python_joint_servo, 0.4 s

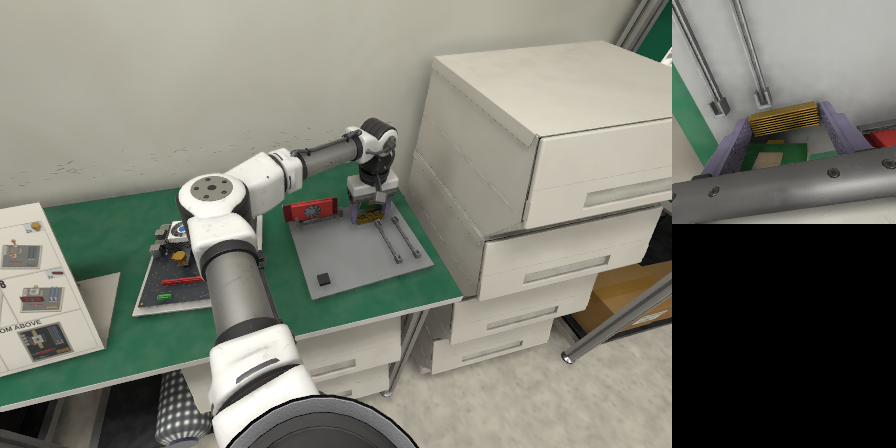R joints -26 91 96 82 -92 -84 112, 810 -153 25, 0 0 -100, -21 98 0, 76. Torso joints 622. Base. Camera 250 -8 594, 69 -7 -72, -10 -99 0
arm.servo_j([-0.447, 1.590, 1.680, 1.424, -1.607, -1.463, 1.956])
arm.gripper.move(0.076)
torso.move(0.622)
base.move(0.000, 0.000, 0.000)

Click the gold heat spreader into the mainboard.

arm.servo_j([-0.448, 1.595, 1.674, 1.426, -1.611, -1.470, 1.956])
arm.gripper.move(0.058)
